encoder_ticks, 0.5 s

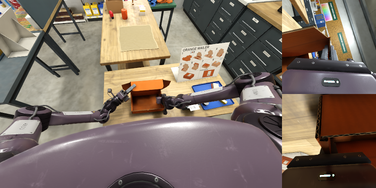R joints 59 53 -122 104 3 -49 109, 425 -225 28, 57 -3 -82, 5 100 0, 9. L joints 48 36 -118 86 60 19 -44, 455 -14 219, 51 -84 20, -34 2 94, 7. Torso joints 873. Base. Head -9 63. Camera 116 -9 763, 45 -7 -89, -15 -99 0
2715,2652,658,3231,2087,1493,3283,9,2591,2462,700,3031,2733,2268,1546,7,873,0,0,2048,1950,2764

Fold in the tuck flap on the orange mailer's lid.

2714,2646,634,3222,2139,1497,3251,0,2532,2422,748,2932,2774,2355,1502,47,872,0,0,2048,1950,2764
